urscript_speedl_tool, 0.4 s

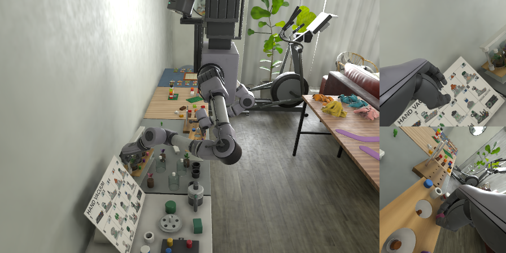R 110 997 1800, 13 99 0, 12 -1 99, 7, tips 15 35 125, 21 57 126, 5 57 125, -12 43 55, -28 40 51. L -266 770 1105, -16 99 5, 94 17 -30, 23, tips 15 -28 124, 22 -66 125, 5 -66 125, -11 -40 66, -27 -38 60. Base. Camera 1092, 1 46 89, 100 -1 0

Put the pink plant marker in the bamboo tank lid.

speedl(in_tool([0.002, 0.001, 0.002, 0.00, 0.00, 0.00]), a=5) # right
rq_move(255) # right
set_thumb([0.000, 0.000, 0.000]) # right
set_index([0.000, -0.003, 0.000]) # right
set_middle([0.000, 0.002, 0.003]) # right
set_ring([0.000, 0.000, 0.000]) # right
set_little([0.000, 0.000, 0.000]) # right
speedl(in_tool([0.000, 0.000, 0.000, 0.00, 0.00, 0.00]), a=5) # left
rq_move(192) # left
set_thumb([0.000, 0.000, 0.000]) # left
set_index([0.000, 0.000, 0.000]) # left
set_middle([0.000, 0.000, 0.000]) # left
set_ring([0.000, 0.000, 0.000]) # left
set_little([0.000, 0.000, 0.000]) # left
set_base([0.000, 0.000, 0.000])
